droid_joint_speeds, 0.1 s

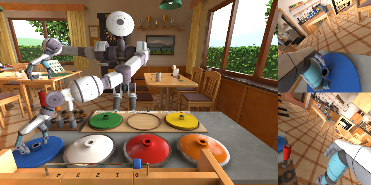R joints 100 101 -63 136 -119 92 -91, 490 -544 325, 0 0 -100, 58 -82 0, 84, tips 21 6 153, 30 110 154, 6 110 154. L joints 102 -15 -89 37 64 -45 19, 871 -365 47, 0 1 -100, -76 65 1, 56, tips 22 -20 153, 30 -96 154, 5 -96 154. Torso joints 406. Base. Camera 1447 151 505, -96 2 -29, 1 100 1

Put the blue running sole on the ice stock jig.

[0.00, -0.01, 0.00, 0.00, 0.00, 0.00, 0.00, 0.30, 0.000, 0.000, 0.000, 0.000, 0.000, 0.000, 0.000, 0.000, 0.000, -0.02, -0.01, 0.00, -0.03, 0.00, 0.02, -0.02, 0.65, 0.000, -0.033, 0.000, 0.000, 0.032, 0.000, 0.000, 0.032, 0.000, 0.000, 0.000, 0.000, 0.00]
